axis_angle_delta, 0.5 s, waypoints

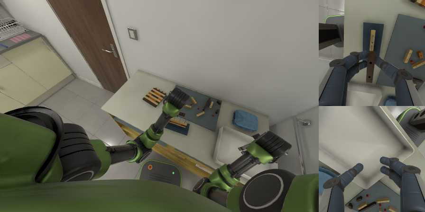R 330 -447 155, 0 0 -100, -54 84 0, 35, tips 0 -27 146, 12 25 147, -12 25 147. L 457 -21 210, -2 0 -100, 99 -16 -2, 11, tips 0 13 145, 12 -16 147, -12 -16 146. Base. Camera 101 13 801, 53 12 -84, 21 -98 0

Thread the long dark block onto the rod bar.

right position: 0.0 0.0 0.0; rotation: -0.68 0.42 -0.61 0.1; thumb: 0.0 0.0 0.0; index: 0.0 0.1 0.0; middle: 0.0 0.0 0.0
left position: 0.0 0.0 -1.4; rotation: -0.99 -0.10 0.03 0.4; gripper: 0.0; thumb: 0.0 -0.5 -0.2; index: 0.0 0.4 -0.1; middle: 0.0 0.4 -0.1
base: 0.0 0.0 0.0
